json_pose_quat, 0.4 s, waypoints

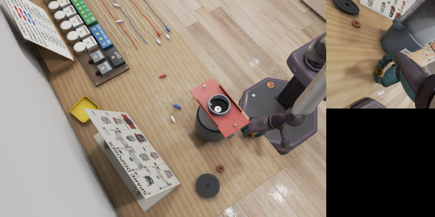R 518 107 16, 0 0 -100, 77 -64 -1, 27, tips 15 24 124, 23 66 125, 6 66 125, -10 40 66, -22 39 59. Base. Camera 1023 260 1207, -18 -37 -91, -85 53 -5
{"arm": {"position": [0.518, 0.107, 0.016], "rotation": [0.002, -0.905, -0.425, 0.001], "gripper": 0.027, "thumb": [0.015, 0.024, 0.124], "index": [0.023, 0.066, 0.125], "middle": [0.006, 0.066, 0.125], "ring": [-0.010, 0.040, 0.066], "little": [-0.022, 0.039, 0.059]}, "base": [0.000, 0.000, 0.000]}

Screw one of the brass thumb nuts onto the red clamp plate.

{"arm": {"position": [0.517, 0.107, 0.016], "gripper": 0.007, "thumb": [0.016, 0.034, 0.123], "index": [0.023, 0.060, 0.124], "middle": [0.006, 0.060, 0.124], "ring": [-0.010, 0.040, 0.064], "little": [-0.021, 0.039, 0.059]}}
